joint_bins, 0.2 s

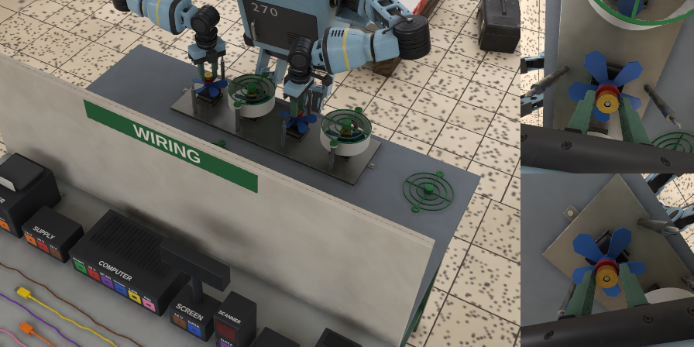R joints 103 41 -88 130 -96 91 -146, 351 -139 111, 0 0 -100, -82 57 0, 34. L joints 126 46 -114 126 -88 74 163, 382 188 112, 0 0 -100, 100 -9 0, 34. Torso joints 458. Base. Camera 1823 712 1445, -63 -28 -73, -42 91 1

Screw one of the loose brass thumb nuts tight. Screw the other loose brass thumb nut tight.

128 128 128 128 128 128 128 39 128 128 128 128 128 128 128 39 128 128 128 128
